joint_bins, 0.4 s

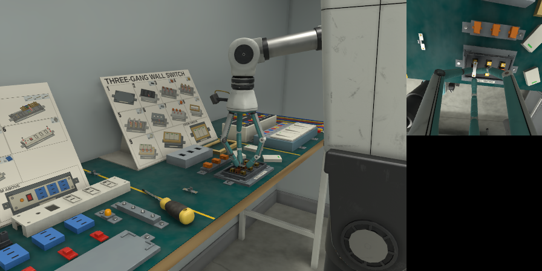R joints 39 79 -54 110 -104 79 -37, 386 -380 49, 0 0 -100, -39 -92 0, 17, tips 0 -10 199, 7 7 198, -21 12 200. Torso joints 397. Base. Camera -28 354 359, 57 -77 -27, -80 -59 1

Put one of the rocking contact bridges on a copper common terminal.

128 128 128 128 129 128 126 2 128 128 128 128 128 128 128 128 128 128 128 128 128
